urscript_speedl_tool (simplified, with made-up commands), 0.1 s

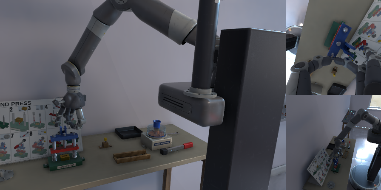R -308 384 1005, 0 100 0, -77 0 64, 6, tips 0 -17 157, 30 100 174, 0 13 159, -30 105 172. Base. Camera 558, 1 20 98, 100 -5 0

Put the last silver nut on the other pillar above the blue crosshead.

speedl(in_tool([-0.004, -0.002, 0.004, 0.00, 0.00, 0.05]), a=5)
rq_move(255)
set_thumb([0.000, 0.000, 0.000])
set_index([0.000, 0.000, 0.000])
set_middle([0.000, 0.000, 0.000])
set_ring([0.000, 0.000, 0.000])
set_base([0.000, 0.000, 0.00])
